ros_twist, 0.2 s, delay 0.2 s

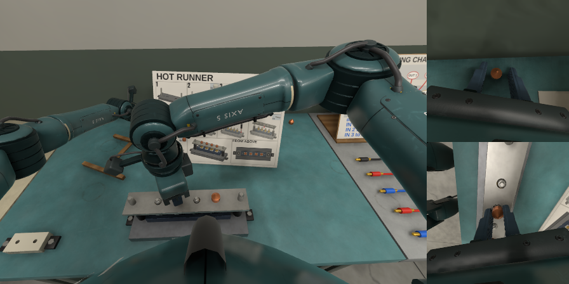R 315 77 129, 0 -1 -100, 92 38 0, 20. L 745 247 23, 68 -18 -71, -25 -97 0, 39. Base. Camera 111 -3 507, 70 -2 -71, -3 -100 0

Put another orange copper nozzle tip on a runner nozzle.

right_twist: {linear: {x: 0.000, y: 0.000, z: -0.007}, angular: {x: 0.00, y: 0.00, z: 0.00}}
right_gripper: {position: 0.000}
left_twist: {linear: {x: 0.000, y: 0.001, z: -0.002}, angular: {x: 0.00, y: 0.00, z: 0.00}}
left_gripper: {position: 0.000}
cmd_vel: {linear: {x: 0.000, y: 0.000}, angular: {z: 0.00}}
